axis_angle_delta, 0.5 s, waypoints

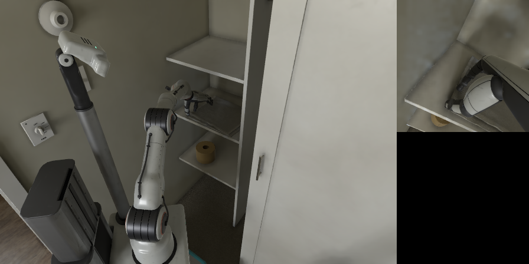R 310 818 878, -3 14 -99, 72 69 8, 86, tips 40 26 178, 29 81 178, 6 186 169, -22 186 157, -45 156 140. Camera 206 -502 1798, 7 77 -64, 99 -13 -4

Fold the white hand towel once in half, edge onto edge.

position: 0.0 0.0 -0.2; rotation: 0.07 -0.99 -0.15 0.2; gripper: 7.0; thumb: -1.0 1.8 -0.1; index: 0.1 0.1 0.0; middle: 0.0 0.0 0.0; ring: 0.0 0.0 0.0; little: -0.1 0.3 -0.3
